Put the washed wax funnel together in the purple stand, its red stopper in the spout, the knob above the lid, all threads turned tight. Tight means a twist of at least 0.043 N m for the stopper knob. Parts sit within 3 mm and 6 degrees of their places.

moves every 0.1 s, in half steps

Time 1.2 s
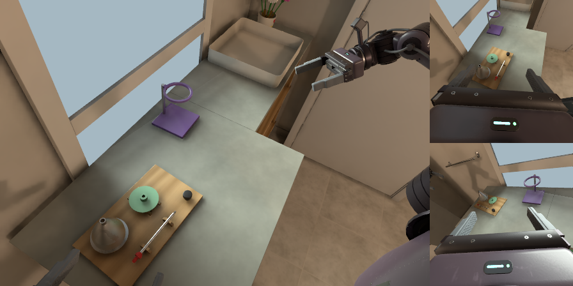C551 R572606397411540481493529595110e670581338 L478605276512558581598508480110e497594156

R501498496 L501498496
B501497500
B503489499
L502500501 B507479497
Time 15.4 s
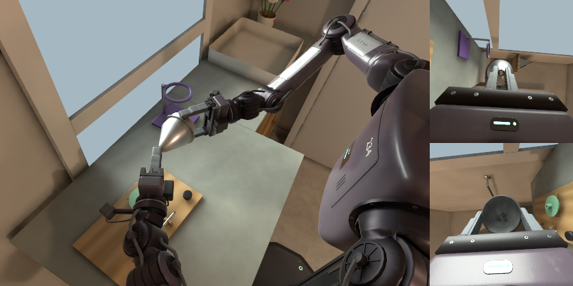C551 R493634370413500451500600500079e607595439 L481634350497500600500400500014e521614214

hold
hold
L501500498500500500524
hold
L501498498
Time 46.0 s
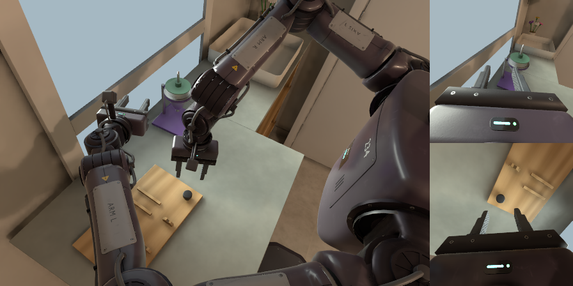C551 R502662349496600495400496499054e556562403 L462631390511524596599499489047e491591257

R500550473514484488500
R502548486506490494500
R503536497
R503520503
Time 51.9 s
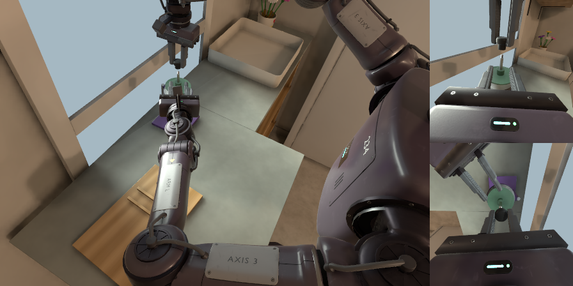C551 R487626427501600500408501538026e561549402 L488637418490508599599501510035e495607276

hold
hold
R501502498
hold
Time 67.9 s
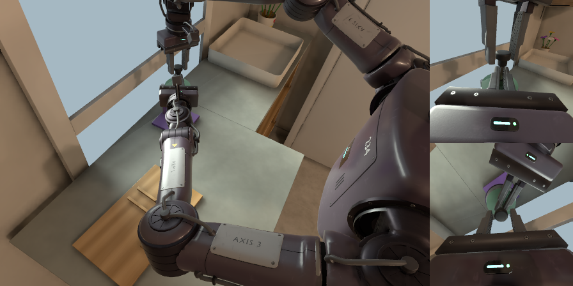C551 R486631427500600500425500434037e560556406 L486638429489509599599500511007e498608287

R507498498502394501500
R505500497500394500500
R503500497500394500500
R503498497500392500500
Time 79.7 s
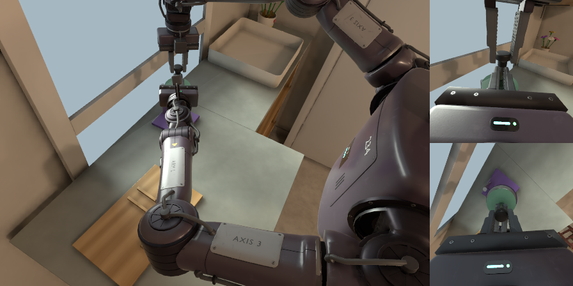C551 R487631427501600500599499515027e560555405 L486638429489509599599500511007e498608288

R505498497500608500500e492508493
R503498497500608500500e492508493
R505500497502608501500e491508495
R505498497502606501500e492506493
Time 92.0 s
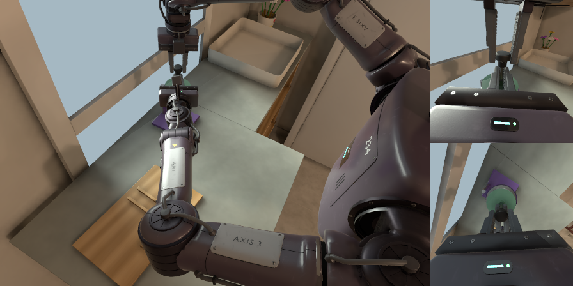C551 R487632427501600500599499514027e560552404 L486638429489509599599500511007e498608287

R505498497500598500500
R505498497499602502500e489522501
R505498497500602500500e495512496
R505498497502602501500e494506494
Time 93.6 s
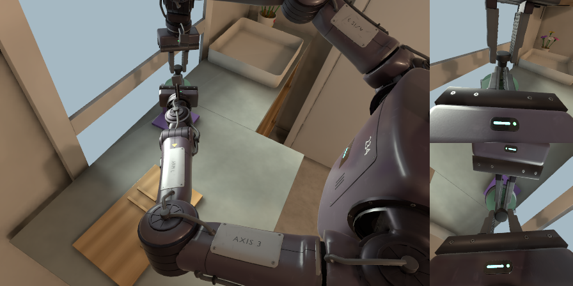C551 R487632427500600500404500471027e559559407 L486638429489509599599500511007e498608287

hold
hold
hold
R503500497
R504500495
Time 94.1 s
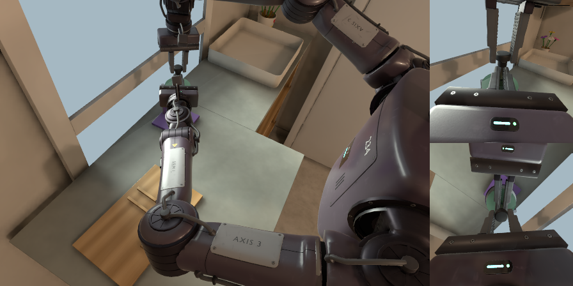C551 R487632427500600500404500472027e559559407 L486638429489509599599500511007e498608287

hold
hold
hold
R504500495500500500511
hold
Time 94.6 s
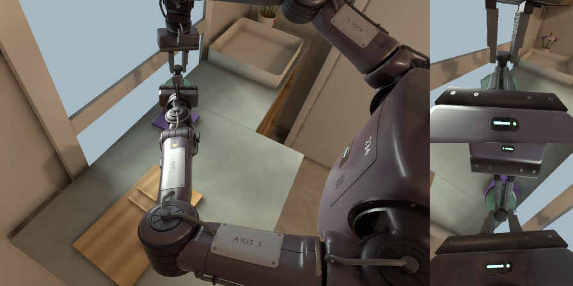C551 R487632427500600500404500472027e559559406 L486638429489509599599500511007e498608287

hold
hold
hold
hold
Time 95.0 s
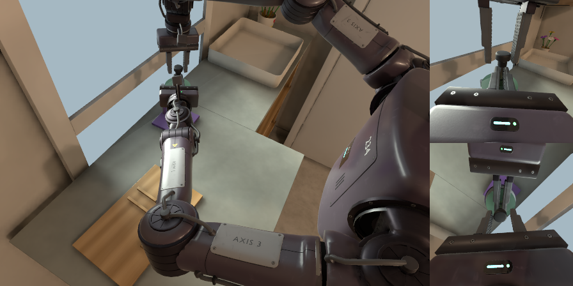C551 R486632427500600500404500472038e559559406 L487638429489509599599500511007e498608287

R507500498500478500500
R507498498500436500500e501492492
R506498496499408502500
R506500496500400500500
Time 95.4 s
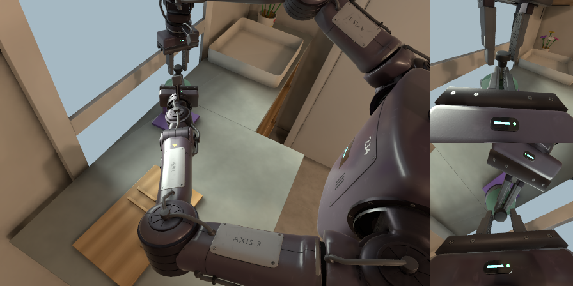C551 R486632427500600500423500436038e560556406 L487638429489509599599500511007e498608287

R505500497500398500500
R504500495500398500500e497484484
R506498496500398500500
R506498496500398500500e492494485
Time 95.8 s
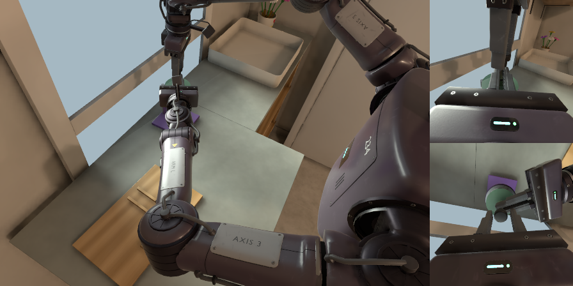C551 R487632427500600500490500400038e561551405 L486638429489509599599500511007e498608287

R503498497500400500500e491506489
R503498497500400500500e490510492
R503498499500398500500e490512492
R505500497500398500500e492510493
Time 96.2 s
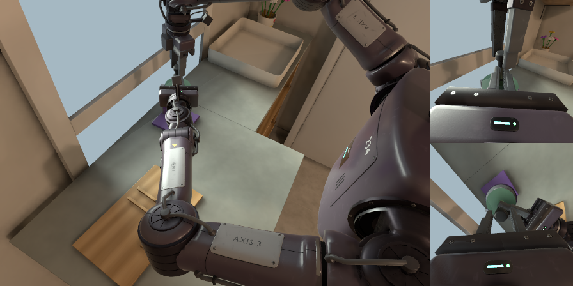C551 R487632427501600500562499422038e561551404 L486638429489509599599500511007e498608287

R505500497500398500500e492510493
R505498497500398500500e490510492
R503500497500398500500e490510492
R503500497500398500500e492510493
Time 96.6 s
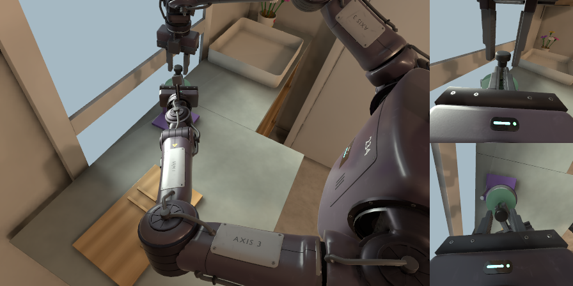C551 R487632427501600500599499488038e561551404 L487638429489509599599500511007e498608287

R505498497500398500500e492508493
R505498497500398500500e492508493
R503498497500422500500
R503500497500462500500
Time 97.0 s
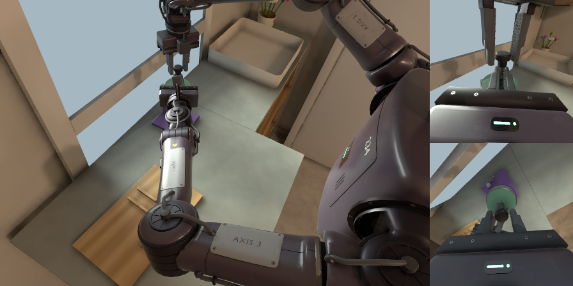C551 R487632427501600500584499555038e561551403 L487638429489509599599500511007e498608287

hold
hold
R505498497500502500486
hold
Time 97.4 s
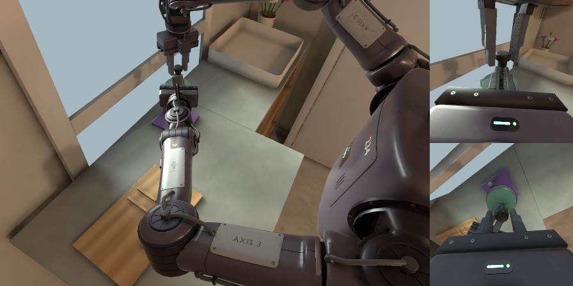C551 R487632427501600500581499558038e561551403 L487638429489509599599500511007e498608287

hold
hold
hold
hold
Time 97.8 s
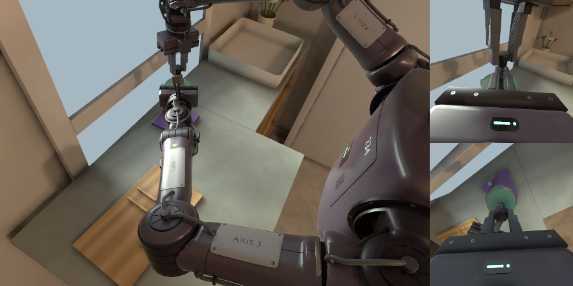C551 R487632427501600500581499558027e561551403 L486638429489509599599500511007e498608287

R503500497500522500500
R503500497500564500496
R503500497500594500500
R503500497500602500500
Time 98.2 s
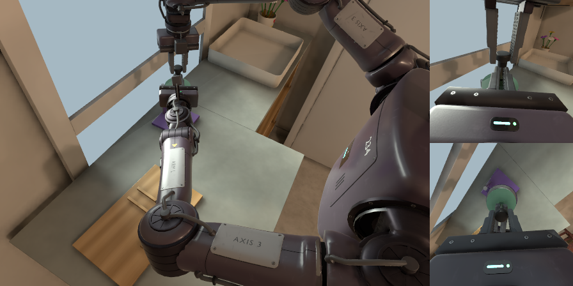C551 R487632427501600500598499521027e560554404 L486638429489509599599500511007e498608287

R503500497502602501500e490520499
R505500497502604501500e493508496
R505500497500604500500e494508494
R503500497500604500500e492512493
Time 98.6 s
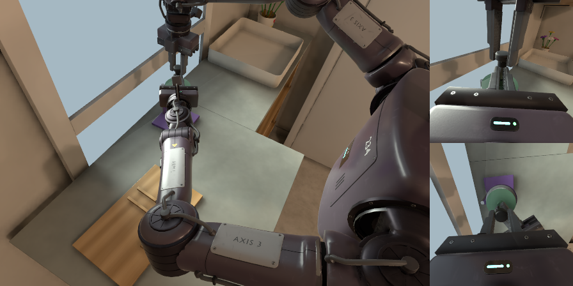C551 R487632427501600500584499446027e560555405 L487638429489509599599500511007e498608287

R503500497500602500500e492508493
R503500497500602500500e494506494
R503500497502604501500
R505500497502604501500e491510495
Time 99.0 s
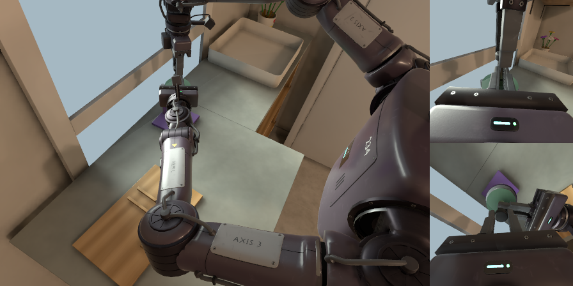C551 R487632427500600500532500405027e560556406 L486638429489509599599500511007e498608287

R505500497500604500500e494506494
R505500497500604500500e492508493
R503500497500604500500e492508493
R503500497500604500500
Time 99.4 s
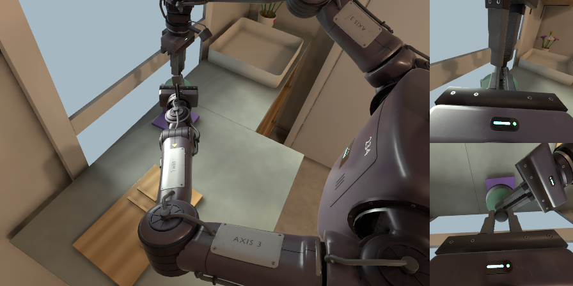C551 R487632427500600500447500415027e560555406 L486638429489509599599500511007e498608287

R503500497500602500500
R503500497500602500500
R505500497500580500500
R506500496501540503500
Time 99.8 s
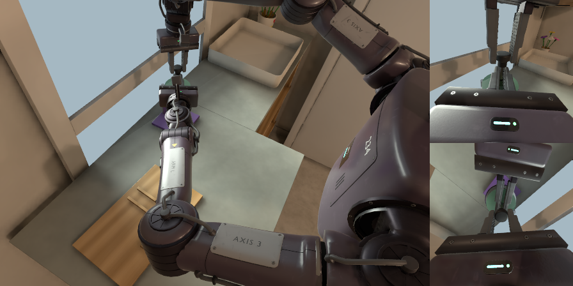C551 R487632427501600500405501470027e559559406 L486638429489509599599499511007e498608287

hold
hold
hold
R503500497500500500511
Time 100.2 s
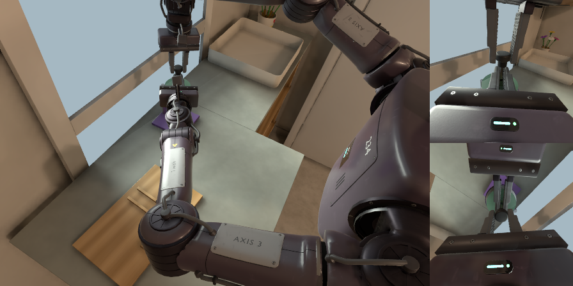C551 R487632427500600501403500474027e560559407 L487638429489509599599500511007e498608287

hold
hold
hold
hold
hold
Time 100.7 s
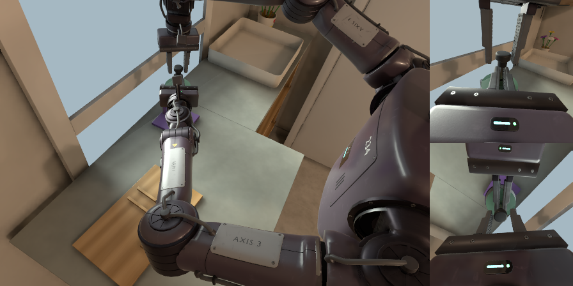C551 R487632427500600501403500474038e560559407 L487638429489509599599500511007e498608287

R504498495500476500500
R504500495500436500500e492494485
R506500496500408500500
R507498498500398500500
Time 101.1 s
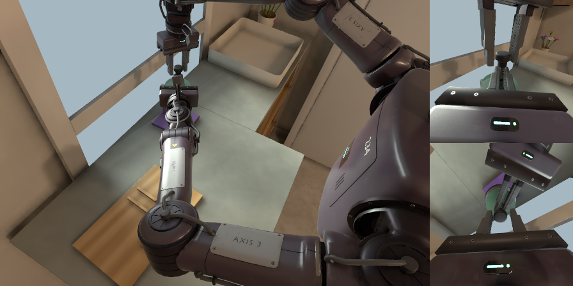C551 R487632426500600500422500437038e560556406 L487638429489509599599500511007e498608287

R505498497500398500500
R505500497500398500500e495484484
R505498497500398500500
R506498496500398500500e494494485
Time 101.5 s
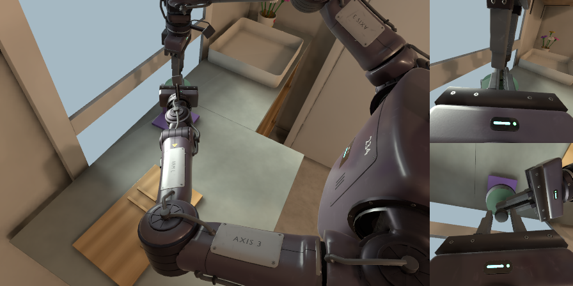C551 R487632427500600500488500401038e561552405 L486638429489509599599500511007e498608287

R504500495500398500500e490508491
R503500497500398500500e488512492
R503498499500398500500e487510489
R503500497500398500500e490508491
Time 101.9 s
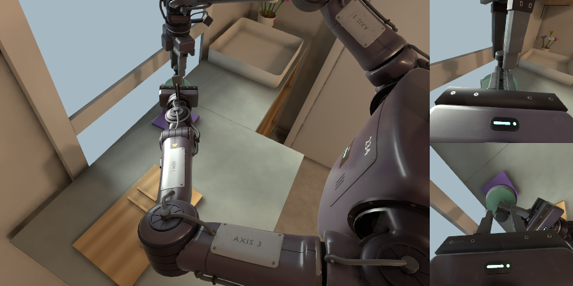C551 R487632427501600500561499421038e561551404 L486638429489509599599500511007e498608287

R503498497500398500500e494510494
R505498497500398500500e490510492
R505500497500398500500e490510492
R505500497500398500500e492508493
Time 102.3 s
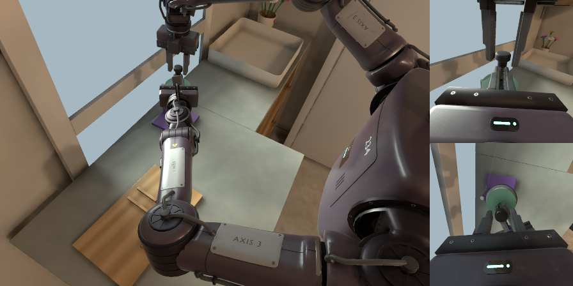C551 R487632427501600500599499486038e561551404 L487638429489509599599500511007e498608287

R503498497500398500500e492508493
R503498497500398500500e489508490
R503500497500398500500e492510493
R505498497499398502500e490510497
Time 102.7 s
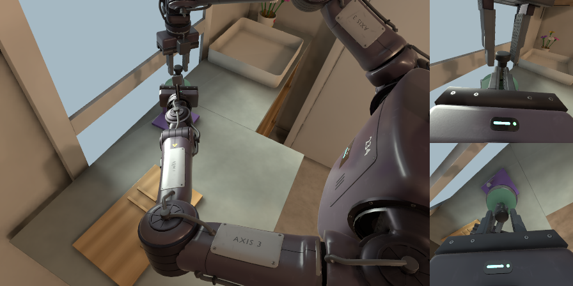C551 R487632426501600500586499552038e561551403 L487638429489509599599500511007e498608287

R504498499500398500500e491510495
R505500497500398500500e490508492
R503500497500420500500
R503498497500462500500
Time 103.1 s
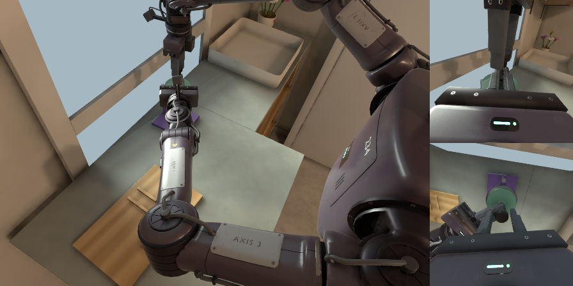C551 R487632427501600501522499598038e561551404 L487638429489509599599500511007e498608287

hold
hold
R505500497500500500462
hold
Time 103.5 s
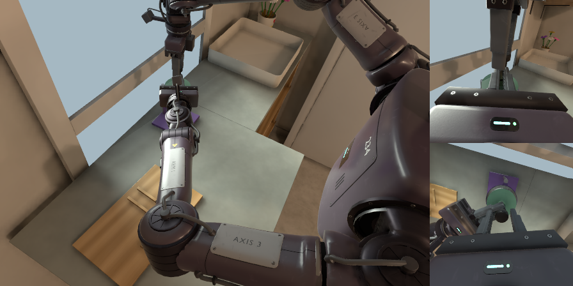C551 R487632427501600501517499598038e561551403 L487638429489509599599500511007e498608287

hold
hold
hold
R503498497
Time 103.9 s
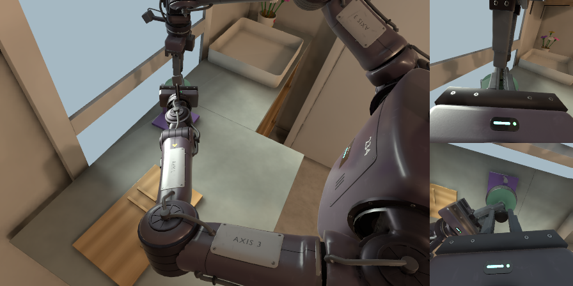C551 R487632427501600501517499598026e561551403 L487638429489509599599500511007e498608287

R503498497500524500500
R503498497500564500500
R503498497500592500500
R503498497500602500500
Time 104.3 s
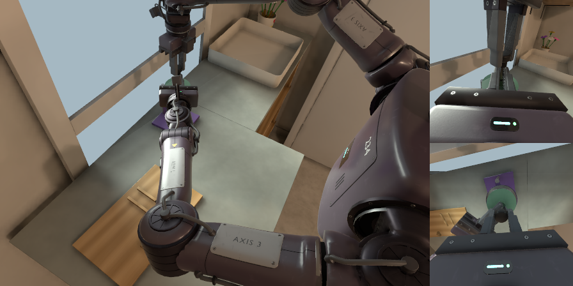C551 R487632427501600500563499577026e560554404 L486638429489509599599500511007e498608287

R503498497502604501500e489520496
R505500497502602501500e493510496
R505498497500602500500e494508494
R505498497500602500500e492510493
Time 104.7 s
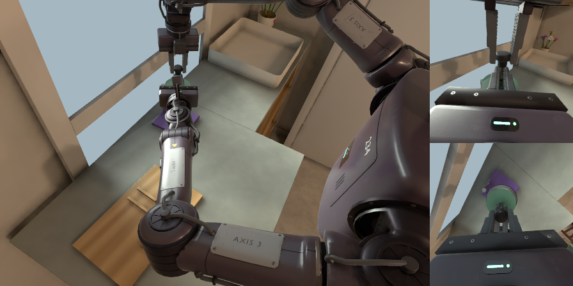C551 R487632427501600500598499521026e560555405 L486638429489509599599500511007e498608287

R503500497502602501500e492510493
R503500497502602501500e492508493
R503498497500602500500e492508493
R503498497500602500500e490510492
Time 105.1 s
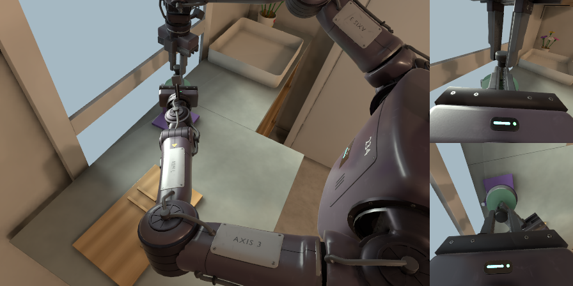C551 R487632427501600500579499439026e560555405 L486638429489509599599500511007e498608287

R504500495500602500500e492510493
R504500495500604500500e492508493
R503498497500604500500e492508493
R503498497500602500500e492510493
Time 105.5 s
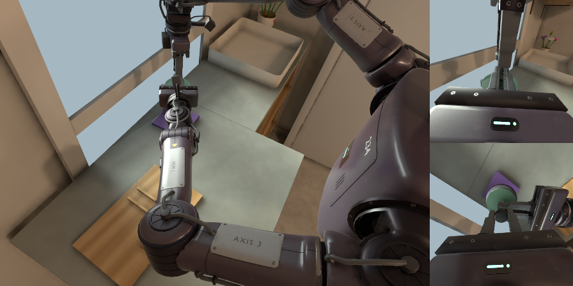C551 R487632427500600500514500401026e560555405 L486638429489509599599500511007e498608287

R504500495500602500500e494508494
R504498495500604500500e492508493
R503498497500602500500e492510493
R503500497500602500500
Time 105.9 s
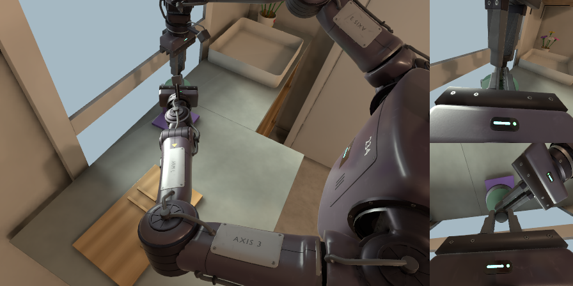C551 R487632427500600500441500419026e560555406 L486638429489509599599500511007e498608287

R503500497500602500500
R503500497500604500500
R505500497501580503500
R506500496501538503500
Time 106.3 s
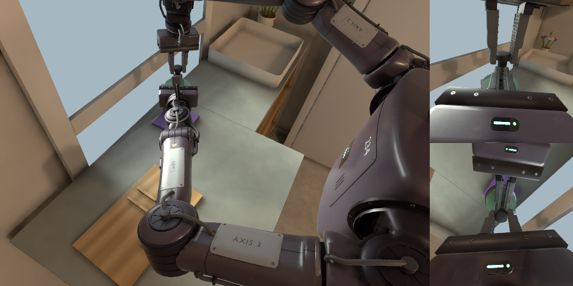C551 R487632427500600501404500470026e559559407 L486638429489509599599500511007e498608287

R505500497500510500500
R503500497500502500500
hold
hold
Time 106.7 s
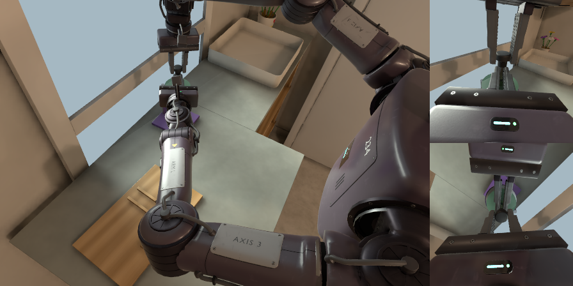C551 R487632427500600501404500472026e559559407 L486638429489509599599500511007e498608287

R503500497499500502529 L503498497500500500537
hold
hold
hold
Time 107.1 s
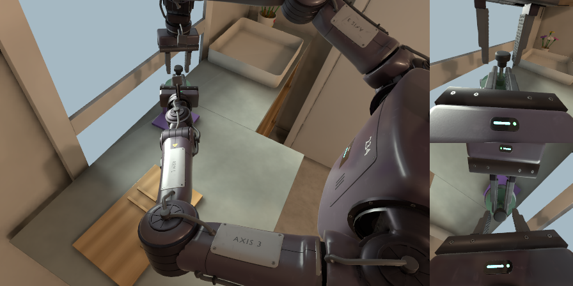C551 R486632427500600500404500473053e559559407 L487638429489509599599500511024e498608287

hold
hold
hold
hold
R506492496 L501496492
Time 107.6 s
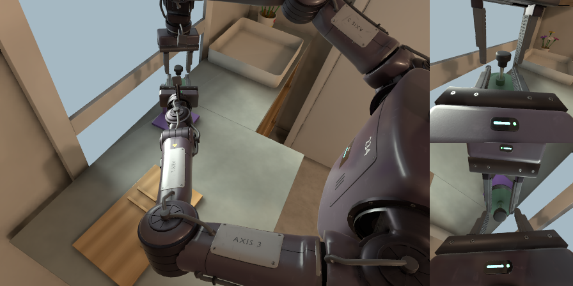C551 R486632427500600500404500472055e559559407 L487638429489509599599500511044e498608287

R506480496 L502494482
R510466495502496501500 L504490468
R516452490503490503500 L507488452
R525456487506482506500 L508486442
